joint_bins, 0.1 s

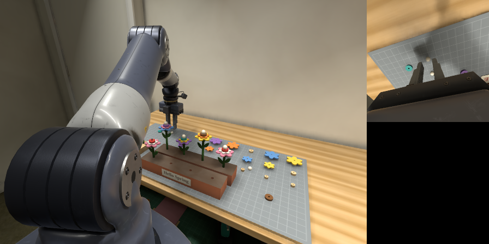R joints -25 72 38 0 70 25, 643 274 53, 0 0 -100, -1 -100 0, 25. Torso joints 542. Base. Camera -31 -192 421, 79 47 -39, 50 -86 -1

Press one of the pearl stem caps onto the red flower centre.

128 128 128 128 128 128 57 128 128 128 128
